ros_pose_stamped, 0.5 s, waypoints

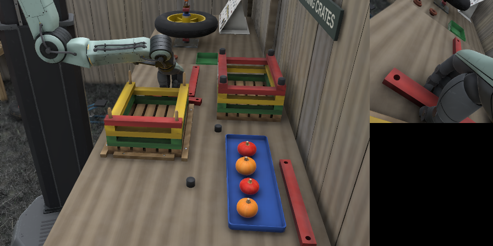R 80 441 869, 0 0 -100, -87 49 0, 27, tips 19 32 148, 31 78 150, 8 78 150, -14 48 79. Base. Camera 1282 199 1483, -83 21 -52, 25 97 0
pose: {position: {x: 0.0802, y: 0.4407, z: 0.8693}, orientation: {x: 0.503, y: -0.864, z: 0.002, w: 0.000}}
gripper: {position: 0.0267}
thumb: {thumb_x: 0.0193, thumb_y: 0.0322, thumb_z: 0.1484}
index: {index_x: 0.0308, index_y: 0.0777, index_z: 0.1502}
middle: {middle_x: 0.0078, middle_y: 0.0782, middle_z: 0.1497}
ring: {ring_x: -0.0136, ring_y: 0.0485, ring_z: 0.0791}
base: {forward: 0.0000, left: 0.0000, turn_left: 0.000}

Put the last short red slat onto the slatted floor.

pose: {position: {x: 0.0782, y: 0.4329, z: 0.8833}, orientation: {x: 0.503, y: -0.864, z: 0.002, w: 0.001}}
gripper: {position: 0.0090}
thumb: {thumb_x: 0.0235, thumb_y: 0.0693, thumb_z: 0.1348}
index: {index_x: 0.0280, index_y: 0.0583, index_z: 0.1440}
middle: {middle_x: 0.0074, middle_y: 0.0606, middle_z: 0.1423}
ring: {ring_x: -0.0136, ring_y: 0.0485, ring_z: 0.0722}
base: {forward: -0.0001, left: 0.0000, turn_left: 0.000}
